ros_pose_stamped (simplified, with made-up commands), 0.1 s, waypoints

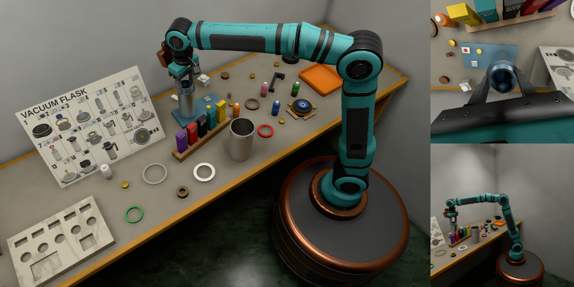R 553 522 174, 0 0 -100, -37 93 0, 55. Camera -294 839 1017, 53 -28 -80, -46 -89 1
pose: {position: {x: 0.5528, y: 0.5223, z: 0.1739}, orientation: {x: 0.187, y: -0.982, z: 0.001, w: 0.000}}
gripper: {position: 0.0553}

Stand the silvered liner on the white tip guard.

pose: {position: {x: 0.5524, y: 0.5222, z: 0.2110}, orientation: {x: 0.185, y: -0.983, z: 0.000, w: 0.001}}
gripper: {position: 0.0498}
